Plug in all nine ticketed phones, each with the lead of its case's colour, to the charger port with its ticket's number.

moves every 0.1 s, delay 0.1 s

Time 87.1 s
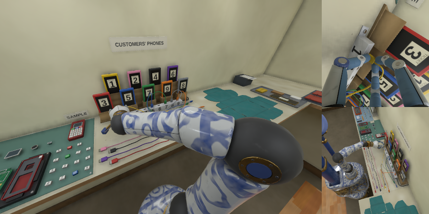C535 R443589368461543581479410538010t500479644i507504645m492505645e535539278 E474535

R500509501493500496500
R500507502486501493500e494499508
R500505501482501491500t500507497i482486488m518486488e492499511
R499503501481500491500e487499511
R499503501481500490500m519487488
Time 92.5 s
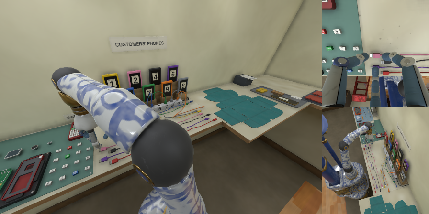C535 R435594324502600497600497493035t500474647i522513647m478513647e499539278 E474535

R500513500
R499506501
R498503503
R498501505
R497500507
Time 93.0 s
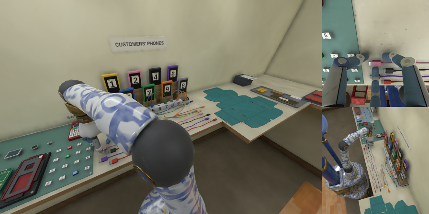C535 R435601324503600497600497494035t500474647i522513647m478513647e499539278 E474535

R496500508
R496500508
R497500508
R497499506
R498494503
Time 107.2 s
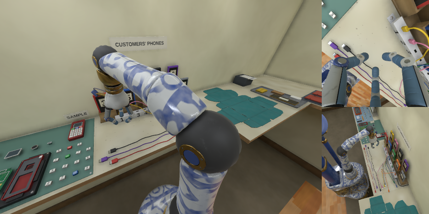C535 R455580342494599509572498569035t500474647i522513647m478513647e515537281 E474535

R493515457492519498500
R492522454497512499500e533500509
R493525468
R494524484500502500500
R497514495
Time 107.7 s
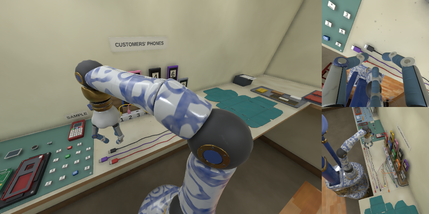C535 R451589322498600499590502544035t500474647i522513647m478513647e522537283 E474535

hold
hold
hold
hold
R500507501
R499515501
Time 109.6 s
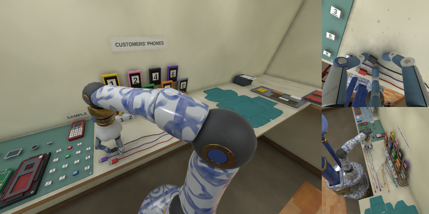C535 R450601322497600499590503544035t500475647i522513647m478513647e523538283 E474535

R501495501
R502497501
R502500501t500499500
R501503500
R500504500
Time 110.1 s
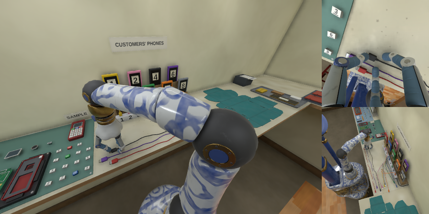C535 R451600322497600499590503544035t500475647i522513647m478513647e523538283 E474535

R500504500
R500503500
hold
Rt500501500
hold
Rt500499500i498498500m502498500
Ri496497500m504497500
Ri496497500m504497500
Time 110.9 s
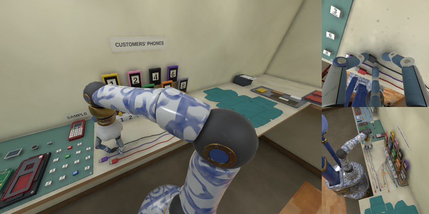C535 R451601322497600499590504544034t500474646i521512647m479512647e523538283 E474535

Ri495497500m505497500
Rt500499501i495497500m505497500
Ri495497500m505497500
Ri495497500m505497500
Ri495497500m505497500
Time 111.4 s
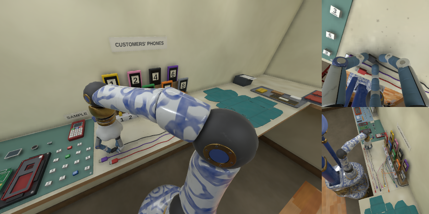C535 R451601322497600499590504544024t500474646i515508647m485508647e523538283 E474535

Ri495497500m505497500
Ri495497500m505497500
Ri495497499m501500499
Rt500503499i496498497m505497497
Rt500506498i493496495m508495495
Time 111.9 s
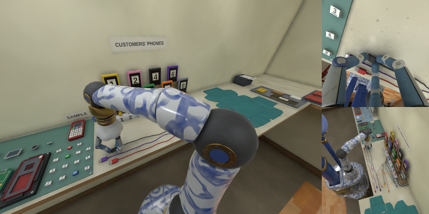C535 R451601322497600499590504544017t500473647i509505648m489506647e523538283 E474535

hold
R500501500i493496496m508495496
Rt500506499i492495496m509495496
R500500500t500506498i491495495m510494495
R500499500t500507498i490494494m510494494
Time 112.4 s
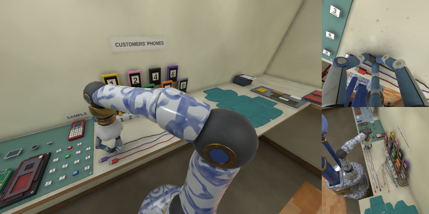C535 R451601322497600499590504544014t500476646i509505646m491505647e523538283 E474535

R500497500t500507497i488494493m512493493
R500494500t500507498i487494493m513493493
R500491500t500508497i486494492m513493492
R500488500t500509496m515493491
R500488500t500511496i484493491m516492491
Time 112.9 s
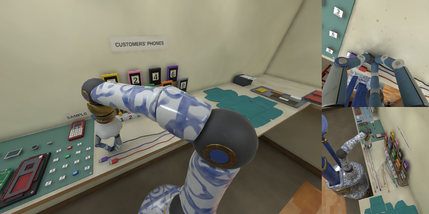C535 R451598322497600499590503544011t500477646i508503646m492503646e523538283 E474535

R500492500i483492490m517492490
Rt500512495i482492489m518491489
Rt500514494i481491488m519491487
hold
R501498500501500500500
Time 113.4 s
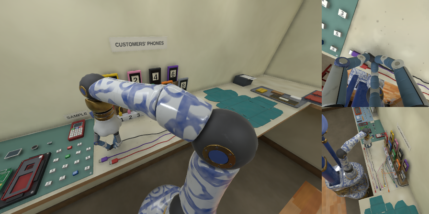C535 R451595322497600499590503544010t500477646i508502646m492503646e523538282 E474535

R506489502505499502500e519503508
R512479504510497505500
R516476509515491506500
R516479515519485505500
R515482521521481504500
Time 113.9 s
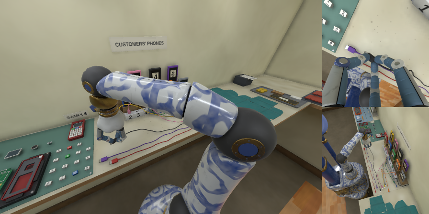C535 R455587325490598515585501552010t500477646i508502646m492502646e534539286 E474535

R514485523521480503500
R514488525521480501500e532513510
R514490527521481500500e530514511
R513492529522481498500e528514509
R512493529522482497500e526515506
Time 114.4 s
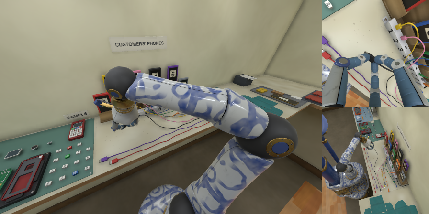C535 R462580339476586544562479575010t500477646i508502646m492502646e552546291 E474535

R512494530522483496500e525515505
R512495531523483495500e525516505
R512497532523484493500e523515505
R511499532524485492500e521516504
R511501532524486491500e520516503
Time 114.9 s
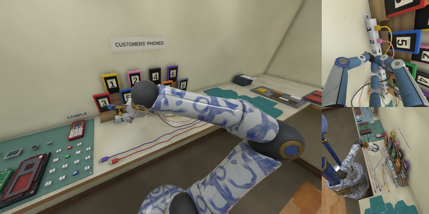C535 R468577356467567567534443574010t500477646i508502646m492502646e565554294 E474535

R511502533523487490500e518515502
R510504534523487488500e515513502
R509506533522488486500e512511502
R508510534520488483500e508509504
R507514533515489482500e503506507
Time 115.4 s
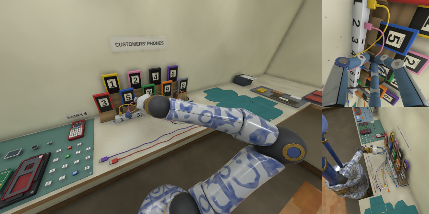C535 R473578373461544581502413549010t500477646i508502646m492502646e573561296 E474535

R504517526510492485500e500503508
R501516517505495491500
R500511508502498496500
hold
hold
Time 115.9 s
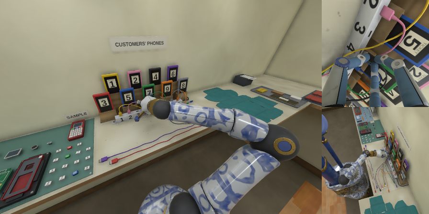C535 R475585383460541582481409537010t500477646i508502646m492502646e574563299 E474535

hold
hold
hold
hold
hold
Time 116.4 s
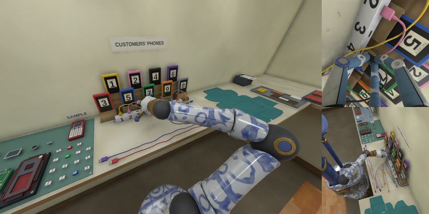C535 R475585383460541582481409537010t500477646i508502646m492502646e574563299 E474535

hold
R500500501
hold
hold
R501502500501500499500
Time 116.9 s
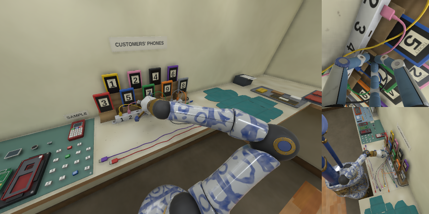C535 R475585383460541582481409537010t500477646i508502646m492502646e574562299 E474535

R501505500
R501505500
R500504500
R500505500
R500505500
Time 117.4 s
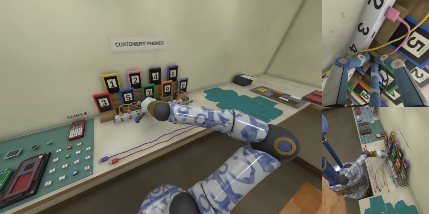C535 R475587383460541582480409536010t500477646i508502646m492502646e574562299 E474535

R500506501
R500507501
hold
hold
hold
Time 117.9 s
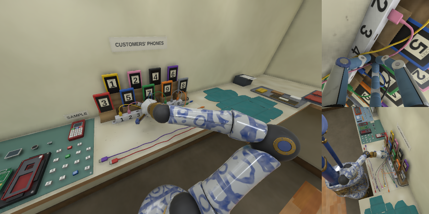C535 R475589383460541582480409536010t500480645i507505646m492505646e574563299 E474535

R500508501
R500511501499500499500
R500510501493501496500
R501507502486501493500i481486486m520486486e489493506
R500505502482500491500e487494512
R500503501481500491500e484494516
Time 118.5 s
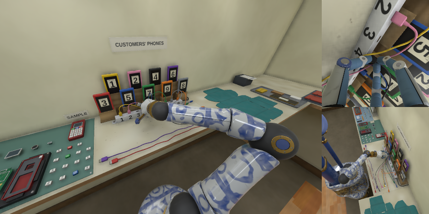C535 R475591384463549579477413543011t500483644i507509647m492509647e572561300 E474535

R499503502481500491500m520487487
R499504502482500491500i480487487
R499505501488500494500
hold
hold
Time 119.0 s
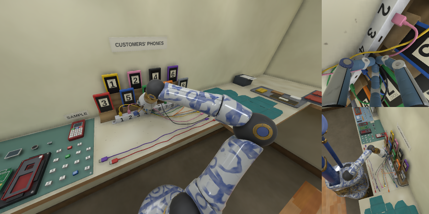C535 R475590383470573562466431565002t500491640i507505646m492505646e564558307 E474535

R500500501500500500500m521488487
hold
hold
Rt500501501
R500503499t500501500
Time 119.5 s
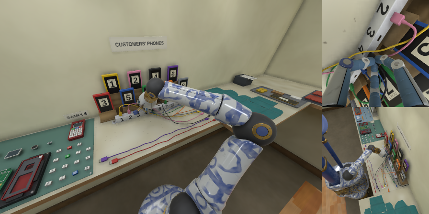C535 R475589384470573562466431564001t500491640i508502646m492502646e564558306 E474535

Ri479490486
Rt500502499m522490486
hold
hold
Rt500501500
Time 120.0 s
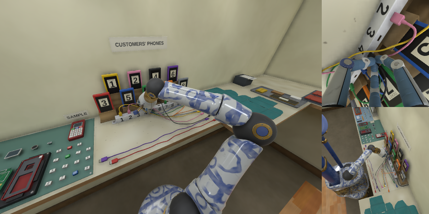C535 R475589383470573562467431564000t500492640i508502646m492502647e564558306 E474535

hold
Ri478490486
hold
Rt500502500
hold
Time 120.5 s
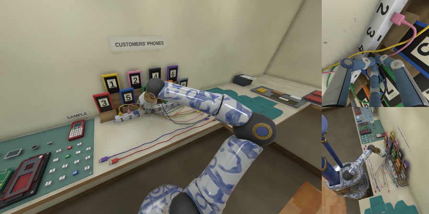C535 R475589383470573562466431564000t500492641i507502647m492502647e564558306 E474535

hold
Rt500502499i478489485m523490485
Ri477489485
Rm523489485
hold
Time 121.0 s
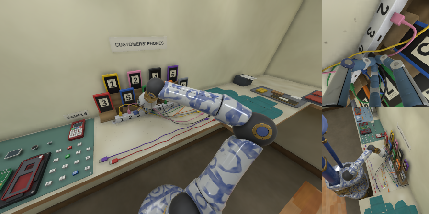C535 R475589383470573562466431564000t500492641i507502647m492502647e564558306 E474535

hold
R500502500t500501500i481491487m520491487
R500500500t500494502i494499494m507499494
Rt500486505i509508499m492508499
Rt500483505i514512500m486512500
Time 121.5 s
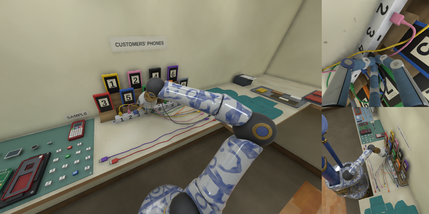C535 R475589383470573562466432565002t500490642i508501646m491501646e564558306 E474535

R500498498t500487504i516513501m485513501
R501496497i510507501m486510501
R502494495t500498500i504502500m493505500
R503491492500501501500m499500500
R502488489498505504500m502498500
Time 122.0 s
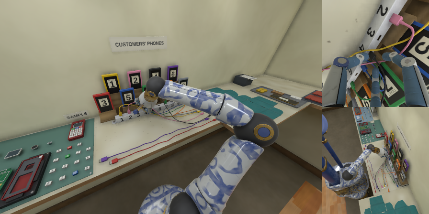C535 R476587382470573562466432565038t500474647i522513647m475515646e564558306 E474535

R501487486495510508500
R496487478493516513500e498493487
R492488470492520516500e497491483
R487490465492521517500e495489480
R484493462491521518500
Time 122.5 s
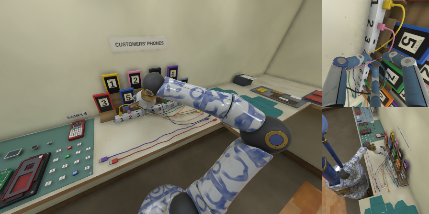C535 R474581370471573562498435576036t500474646i522513646m477513646e564555299 E474535

R482496461491521518500
R481497460491521518500
R481499460488521516500e487489485
R481500462485521514500e483489490
R480501464483521511500e478488492
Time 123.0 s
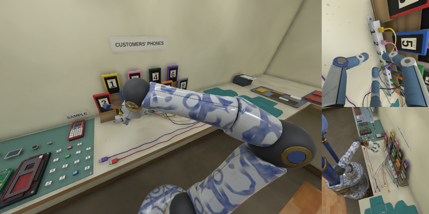C535 R464579350472575560546456577036t500474646i522513646m477513646e559548288 E474535

R480501465482521509500e474487492
R480503466481521507500e472487492
R481504467481521506500e471488493
R481505469481521505500
R481505471481522503500
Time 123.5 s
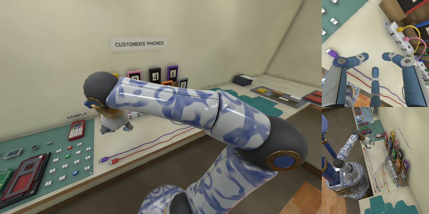C535 R454581331480588543578487562036t500474646i522513646m477513646e545542284 E474535

R482506473482522501500
R482508474482523500500
R484509477482523499500
R484511480482523497500
R486513483483523496500
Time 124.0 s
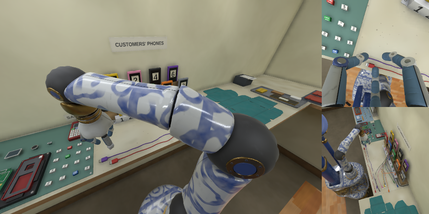C535 R446585317492598519597503526036t500474646i522513646m477513646e528538280 E474535

R487514488484522495500
R492513494488518496500
R495511499492513497500
R498506500495507498500
hold
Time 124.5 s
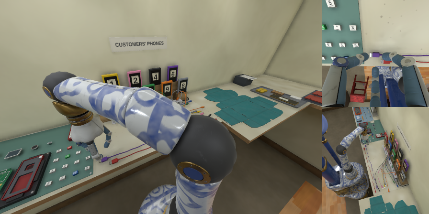C535 R441592312502600498600498493036t500474646i522513646m477513646e513537278 E474535

hold
hold
R501514502501499500500
R502526502502499501500
R502524502
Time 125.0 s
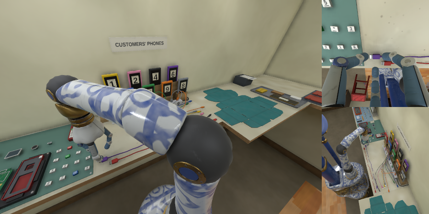C535 R441596313502600497600497494036t500474646i522513646m477513646e512537278 E474535

R501514501
R499507502
R498503502
R498500505
R497500507m501500500
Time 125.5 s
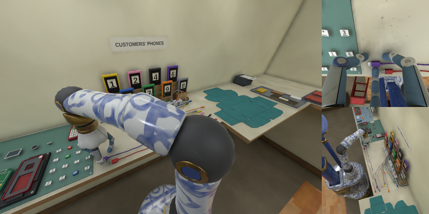C535 R441601314502600498600498494036t500474646i522513646m477513646e512537278 E474535

R496500508
R496500508
R497500507m501499500
R497499506
R498494503
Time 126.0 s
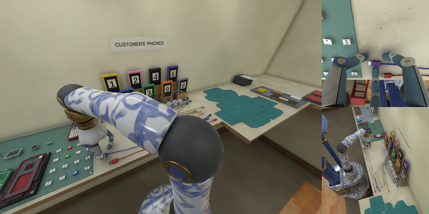C535 R439601317502600498600498494035t500474646i522513646m478513646e509538278 E474535

R500488500500498500500
R505488498501489501500
R509491497501480503500m499500500
R510493496501475504500
R510494495501475503500
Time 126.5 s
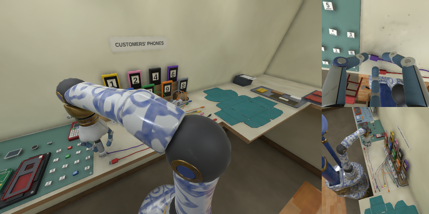C535 R441597317499600499599501513035t500474646i522513646m478512646e511537278 E474535

R506496497501484502500
hold
R500500500
hold
R500501500
R500509501
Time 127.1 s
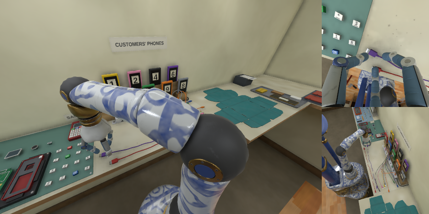C535 R443595316497600500595503531036t500474646i522513646m478512646e517537278 E474535

R500516502500501499500
R501516502
R500510501
R500505500
hold
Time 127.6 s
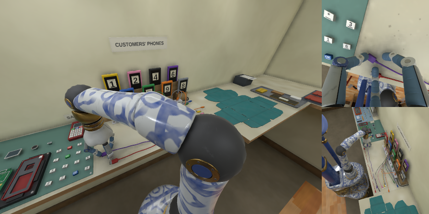C535 R443601317497600500595502531035t500474646i522513646m478512646e516537278 E474535

Rt500500501
R501502500
Rt500498501i498499500m502499500
Ri496498500m504498500
Rm504498500
Ri496498500m504498500
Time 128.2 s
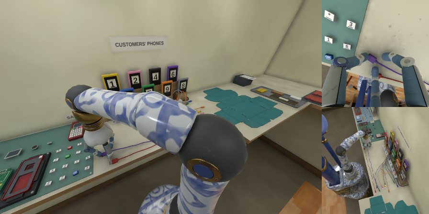C535 R443601317497600500595503531033t500474646i521512646m479512647e516537278 E474535

Ri496498500m504498500
Ri496498500m504498500
Ri496498500m504498500
Ri496497500m504498500
Ri496497500m504498500
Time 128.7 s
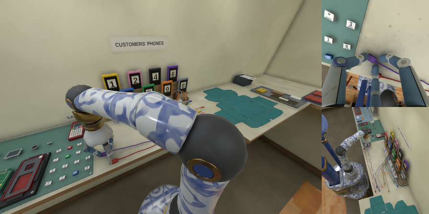C535 R443601317497600500595503531025t500474646i516509647m485509647e516537278 E474535

Ri496497500m504497500
Ri496498500m504497500
Ri495498500m505497500
Ri495498500m501500500
Ri499499499m502499499
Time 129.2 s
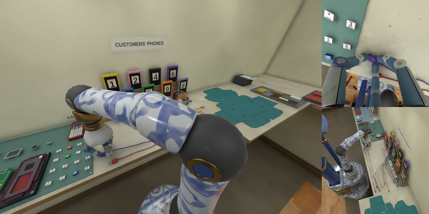C535 R443601317497600500595503531018t500474646i510506647m489506647e516537278 E474535

Rt500505498i493496495m508495495
hold
Ri493496496
Rt500505499i493495496m509495496
R500501500t500506499i492495496m510495495
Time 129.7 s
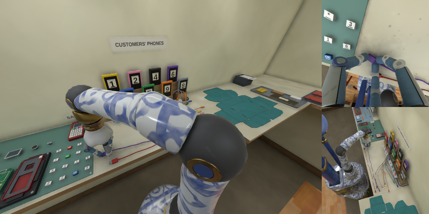C535 R443601317497600500595503531015t500475645i509505646m491505646e516537278 E474535

Rt500507498i490494494m511494494
R500500500
R500499500t500507498i488493493m512493493
R499497500t500507498i487493493m513493492
R499494500t500508497i486493492m514493491
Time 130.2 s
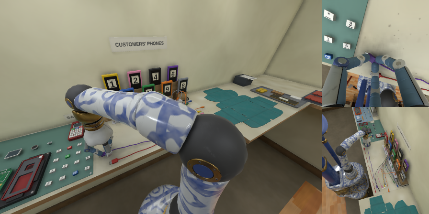C535 R443601317497600500595503531012t500478645i509504646m492504646e516537278 E474535

R500491500t500510496i485493491m516492490
R501488500t500511496i484492490m517492490
R500488500t500512495i483492489m518492489
R500492500t500513495i482492489m519491488
Rt500513494i481491488
